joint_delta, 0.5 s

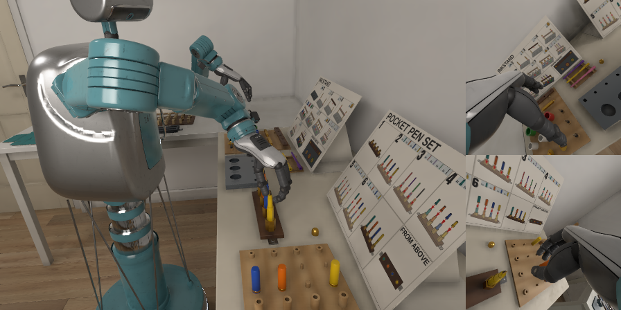R joints 121 57 -127 126 -127 90 -58, 469 -340 146, 4 -6 -100, 64 -76 7, 23, tips 16 28 124, 23 66 125, 6 66 125. L joints 51 48 -23 143 52 -115 56, 409 238 225, 0 0 -100, -100 0 0, 96, tips 15 12 123, 21 -106 124, 4 -106 125. Torso joints 288. Base. Camera 388 -909 492, 0 92 -40, 100 -3 -7

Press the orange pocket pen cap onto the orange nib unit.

R431766535443356253134501t500500500i500500500m500500500 L500500499499499500499500 B500500500
